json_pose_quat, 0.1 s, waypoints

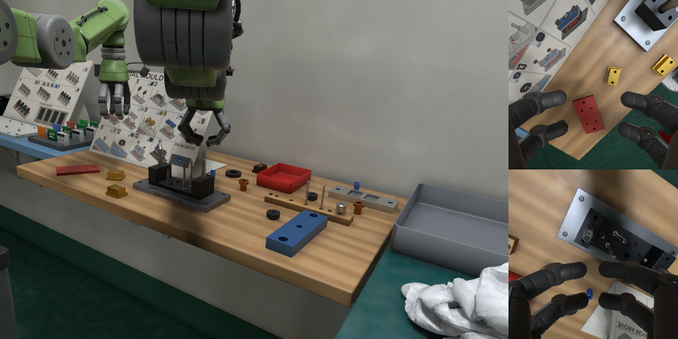R 536 117 132, 0 1 -100, -50 87 0, 11, tips 18 -14 131, 18 13 131, -18 13 130, -18 -13 131. L 507 397 164, 0 0 -100, -79 -61 0, 54, tips 18 35 135, 18 -35 135, -18 -35 134, -18 35 135. Base. Camera -211 -456 388, 82 47 -32, 51 -86 7
{"right": {"position": [0.536, 0.117, 0.132], "rotation": [0.003, -0.260, 0.966, 0.002], "gripper": 0.011, "thumb": [0.018, -0.014, 0.131], "index": [0.018, 0.013, 0.131], "middle": [-0.018, 0.013, 0.130], "ring": [-0.018, -0.013, 0.131]}, "left": {"position": [0.507, 0.397, 0.164], "rotation": [0.002, 0.897, -0.443, 0.000], "gripper": 0.054, "thumb": [0.018, 0.035, 0.135], "index": [0.018, -0.035, 0.135], "middle": [-0.018, -0.035, 0.134], "ring": [-0.018, 0.035, 0.135]}, "base": [0.000, 0.000, 0.000]}

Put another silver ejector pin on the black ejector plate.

{"right": {"position": [0.551, 0.080, 0.137], "rotation": [0.002, -0.259, 0.966, 0.001], "gripper": 0.010, "index": [0.018, 0.014, 0.131], "ring": [-0.018, -0.014, 0.131]}, "left": {"index": [0.018, -0.036, 0.134], "ring": [-0.018, 0.036, 0.135]}}
